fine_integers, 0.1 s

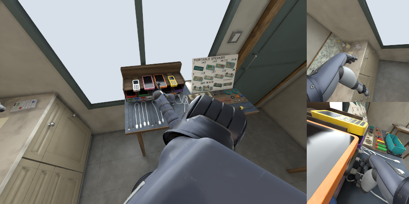R 362 -617 9, 27 -31 -91, -69 -72 4, 0, tips 17 36 107, 19 54 109, 7 44 74, -10 40 66, -21 39 60. L 608 60 454, 0 0 -100, -100 0 0, 96, tips 15 12 123, 21 -106 124, 4 -106 125, -13 -107 122, -28 -104 102. Base. Head -53 50. Camera 97 -61 691, 39 -51 -76, -79 -61 0
36211,-61684,878,26947,-10651,5585,0,1719,3596,10711,1878,5372,10863,658,4370,7389,-964,4026,6578,-2132,3896,5965,60771,6010,45407,22215,-22209,-5,9600,1505,1197,12309,2111,-10564,12424,399,-10618,12530,-1255,-10692,12154,-2815,-10436,10223,0,0,0,-9172,8679

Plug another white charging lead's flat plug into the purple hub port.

36625,-61888,962,26946,-10644,5600,3,1819,3896,10411,1978,4872,10563,651,4336,7390,-972,4052,6507,-2121,3899,5909,60805,5992,45392,22215,-22209,-6,9600,1504,1196,12309,2111,-10564,12424,399,-10617,12530,-1256,-10692,12154,-2816,-10435,10223,-15,-2,2,-9168,8679
